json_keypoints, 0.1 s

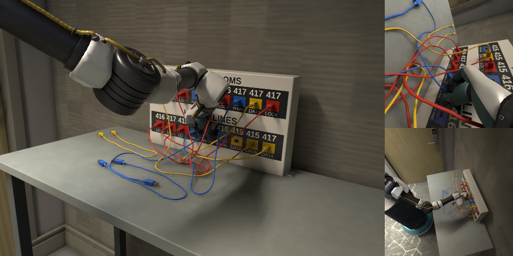R 507 -621 940, 44 -39 -81, 67 74 1, 4, tips 15 31 126, 19 56 127, 6 45 63, -10 43 56, -22 42 51. Base. Camera -468 -548 1219, 97 -3 -26, -3 -100 3
{"arm": {"points": [454.2, -573.5, 1036.9, 498.7, -629.5, 939.8, 514.9, -611.7, 939.9], "thumb": [14.7, 31.3, 125.9], "index": [19.0, 55.6, 126.9], "middle": [6.5, 45.1, 62.8], "ring": [-10.3, 42.7, 56.0], "little": [-21.9, 42.1, 50.8]}, "base": [0.0, 0.0, 0.000]}

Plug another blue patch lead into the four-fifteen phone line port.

{"arm": {"points": [450.8, -572.6, 1035.5, 495.1, -629.3, 938.6, 511.9, -610.8, 938.7], "thumb": [14.7, 28.2, 125.9], "index": [19.9, 58.7, 126.9], "middle": [6.5, 45.2, 63.8], "ring": [-10.5, 43.0, 56.2], "little": [-21.5, 42.1, 50.7]}, "base": [0.0, 0.1, 0.000]}
